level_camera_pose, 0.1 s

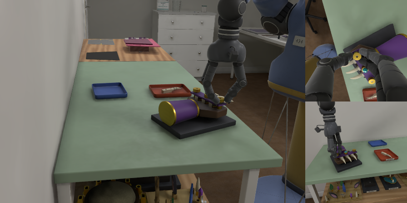R 222 303 895, 0 100 0, -100 0 2, 16, tips 0 -20 177, 15 18 178, -15 19 179. Camera 1225, 1 34 94, 100 -3 0
R556576474500600500400500502016t500500500i500500500m500500500

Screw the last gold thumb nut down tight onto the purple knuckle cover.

R555576473500600500411500546001t500506497i500499498m500494497
